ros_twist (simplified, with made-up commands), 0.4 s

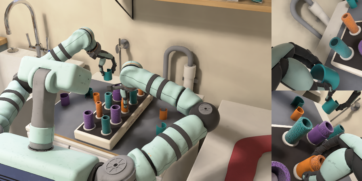R 558 -68 946, 0 2 -100, 87 50 1, 28, tips 13 19 105, 17 60 106, 3 60 106. L 698 70 992, 0 0 -100, -83 55 0, 33, tips 13 -16 105, 18 -61 105, 3 -61 106. Base. Camera -369 -474 1591, 81 31 -50, 36 -93 -1

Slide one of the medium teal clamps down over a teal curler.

right_twist: {linear: {x: -0.003, y: -0.019, z: 0.119}, angular: {x: 0.01, y: 0.01, z: -0.29}}
right_gripper: {position: 0.050}
right_thumb: {thumb_x: 0.000, thumb_y: -0.029, thumb_z: 0.000}
right_index: {index_x: 0.002, index_y: 0.027, index_z: 0.000}
right_middle: {middle_x: 0.000, middle_y: 0.025, middle_z: 0.000}
left_twist: {linear: {x: 0.029, y: -0.163, z: 0.058}, angular: {x: 0.00, y: -0.01, z: 0.14}}
left_gripper: {position: 0.018}
left_thumb: {thumb_x: 0.001, thumb_y: 0.003, thumb_z: 0.000}
left_index: {index_x: 0.000, index_y: -0.004, index_z: 0.000}
left_middle: {middle_x: 0.000, middle_y: -0.003, middle_z: -0.001}
cmd_vel: {linear: {x: 0.000, y: 0.000}, angular: {z: 0.000}}
